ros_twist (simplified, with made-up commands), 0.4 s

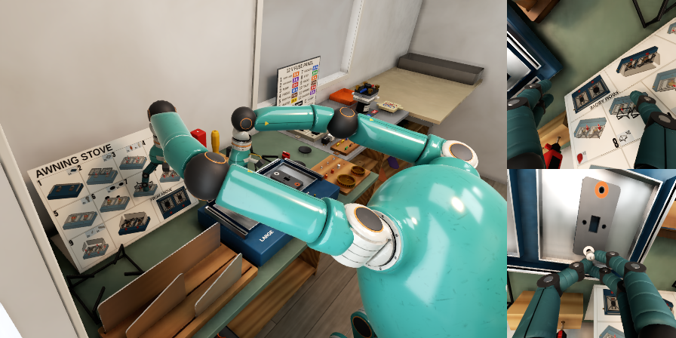R 529 196 116, -2 9 -100, -39 92 9, 0, tips 0 -7 144, 12 11 147, -12 0 144. L 620 384 153, 2 1 -100, 52 85 2, 115, tips 0 67 145, 12 -65 146, -12 -65 146. Base. Camera -131 729 752, 62 -56 -55, -65 -76 5

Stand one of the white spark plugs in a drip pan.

right_twist: {linear: {x: 0.004, y: 0.001, z: -0.017}, angular: {x: 0.00, y: 0.00, z: 0.00}}
right_gripper: {position: 0.000}
right_thumb: {thumb_x: 0.000, thumb_y: 0.000, thumb_z: 0.000}
right_index: {index_x: 0.000, index_y: 0.000, index_z: 0.000}
right_middle: {middle_x: 0.000, middle_y: 0.000, middle_z: 0.000}
left_twist: {linear: {x: 0.000, y: 0.000, z: 0.000}, angular: {x: 0.00, y: 0.00, z: 0.00}}
left_gripper: {position: 0.115}
left_thumb: {thumb_x: 0.000, thumb_y: 0.000, thumb_z: 0.000}
left_index: {index_x: 0.000, index_y: 0.000, index_z: 0.000}
left_middle: {middle_x: 0.000, middle_y: 0.000, middle_z: 0.000}
cmd_vel: {linear: {x: 0.000, y: 0.000}, angular: {z: 0.000}}
